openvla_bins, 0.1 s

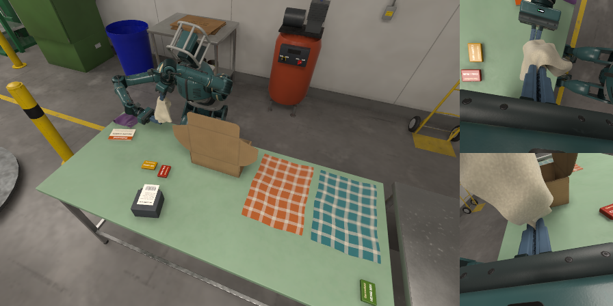R -424 -189 1381, 91 40 -7, -36 69 -63, 2. L -368 -302 1239, -39 51 77, 36 -68 64, 3. Base. Camera 1857, 2 -68 -74

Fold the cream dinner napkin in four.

128 128 128 128 128 128 0 128 128 128 128 128 128 8 128 128 128
